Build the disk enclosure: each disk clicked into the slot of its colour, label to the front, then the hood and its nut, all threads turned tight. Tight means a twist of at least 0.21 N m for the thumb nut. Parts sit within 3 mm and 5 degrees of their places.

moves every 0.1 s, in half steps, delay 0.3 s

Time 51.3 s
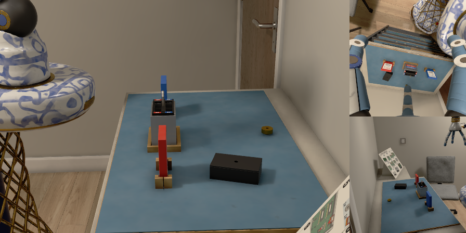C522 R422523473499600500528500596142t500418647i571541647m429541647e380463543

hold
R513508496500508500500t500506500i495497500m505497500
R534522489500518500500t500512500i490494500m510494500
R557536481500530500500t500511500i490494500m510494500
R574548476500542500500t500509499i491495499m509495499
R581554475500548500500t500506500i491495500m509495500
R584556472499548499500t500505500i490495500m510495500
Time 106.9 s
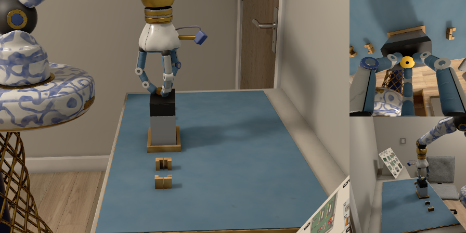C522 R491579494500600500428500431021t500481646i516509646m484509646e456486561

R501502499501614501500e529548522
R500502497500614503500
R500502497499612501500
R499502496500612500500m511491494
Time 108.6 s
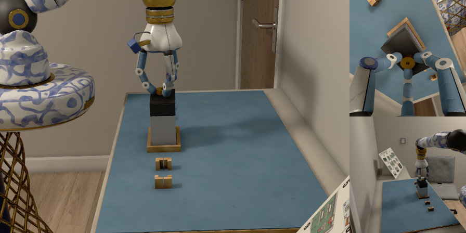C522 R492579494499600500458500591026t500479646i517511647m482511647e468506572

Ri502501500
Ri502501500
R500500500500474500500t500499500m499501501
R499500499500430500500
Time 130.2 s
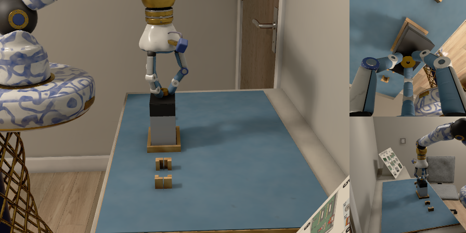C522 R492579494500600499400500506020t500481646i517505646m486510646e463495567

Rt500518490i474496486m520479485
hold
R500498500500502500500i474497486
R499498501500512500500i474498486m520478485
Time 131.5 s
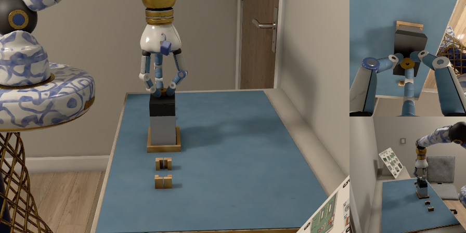C522 R492579493500600499407500537019t500483646i516504646m485512646e464498569

Rt500499500i501500500m499500500
Rt500499500i501501500m499500500
R499500501t500499500i500502500m498500500
Rt500498500i501502500m498501500
Rt500495500i505505500m495502500
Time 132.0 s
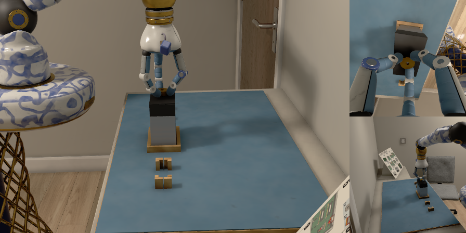C522 R492579494500600499407500537022t500481646i518503646m485513647e464498569

Rt500492500i506508500m494501500
Rt500495500i504508500
Rm497499500
R500496500t500498500i502503500m497500500
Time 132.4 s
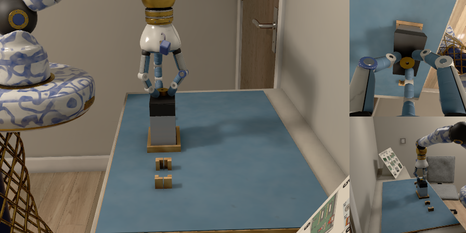C522 R491579494500600499407500537030t500477647i521507646m481515647e464498569

R500482500t500493500i506504500m492503500
R500464500t500487500i511507500m488506500e493492504
R500446500t500487500i512507500m487507500e489486503
R501430499t500491500e483478500
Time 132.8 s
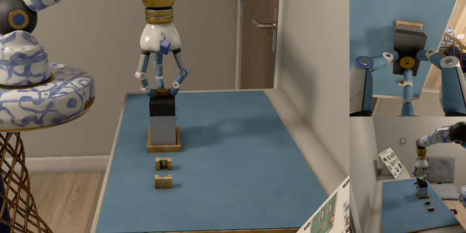C522 R492577494500600499407500537042t500470647i526514646m475515647e464497569

R501418499e480474497
R499416499e480474497
R499430499
R500450500
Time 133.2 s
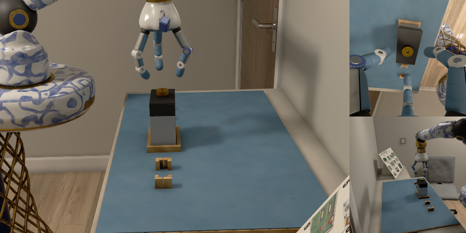C522 R492563494500600499407500537069t500458647i537521646m463521647e460493569

R500474500
hold
hold
hold
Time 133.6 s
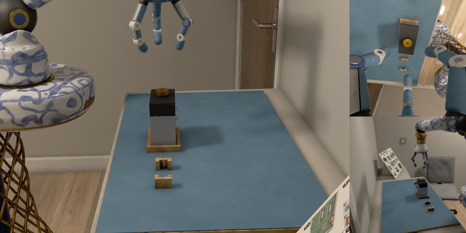C522 R491552494500600499407500537070t500457647i537521646m463522647e458490569

hold
hold
hold
hold
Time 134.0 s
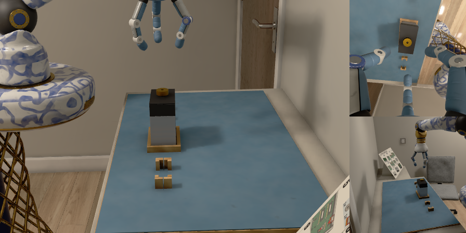C522 R491552494500600499407500537070t500457647i537521646m463522647e457490568

hold
hold
hold
hold
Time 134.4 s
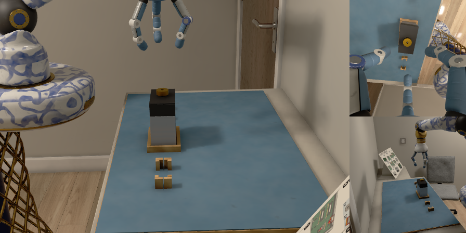C522 R491552494500600499407500537070t500457647i537521646m463522647e458490568

done
